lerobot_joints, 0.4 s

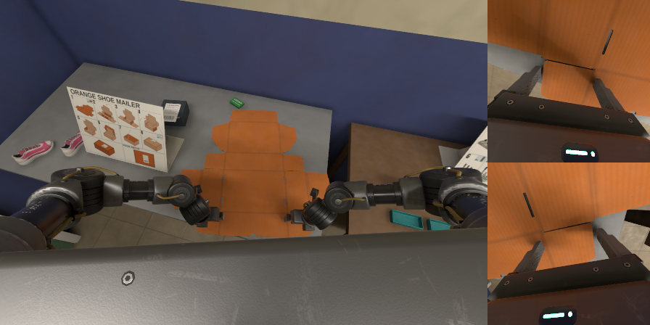R joints 39 39 -101 102 -38 -51 136, 304 -235 15, 15 2 -99, -7 -100 -3, 101. L joints 43 22 -101 94 -51 -50 142, 333 127 15, 13 -4 -99, -8 -100 3, 101. Torso joints 945. Base. Camera 115 -3 843, 49 -2 -87, -5 -100 0
{"right_j1.pos": 39.0, "right_j2.pos": 39.2, "right_j3.pos": -101.5, "right_j4.pos": 102.5, "right_j5.pos": -38.1, "right_j6.pos": -51.2, "right_j7.pos": 136.1, "right_grip.pos": 92, "left_j1.pos": 43.0, "left_j2.pos": 22.3, "left_j3.pos": -101.5, "left_j4.pos": 93.7, "left_j5.pos": -50.7, "left_j6.pos": -50.0, "left_j7.pos": 142.5, "left_grip.pos": 91, "t1.pos": 945.0, "forward.pos": 0.0, "left.pos": 0.0, "turn_left.pos": 0.0}

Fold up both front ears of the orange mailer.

{"right_j1.pos": 40.6, "right_j2.pos": 39.1, "right_j3.pos": -101.8, "right_j4.pos": 105.4, "right_j5.pos": -40.8, "right_j6.pos": -51.6, "right_j7.pos": 139.7, "right_grip.pos": 91, "left_j1.pos": 43.5, "left_j2.pos": 22.3, "left_j3.pos": -99.9, "left_j4.pos": 96.6, "left_j5.pos": -54.0, "left_j6.pos": -50.6, "left_j7.pos": 145.5, "left_grip.pos": 91, "t1.pos": 944.7, "forward.pos": 0.0, "left.pos": 0.0, "turn_left.pos": 0.0}
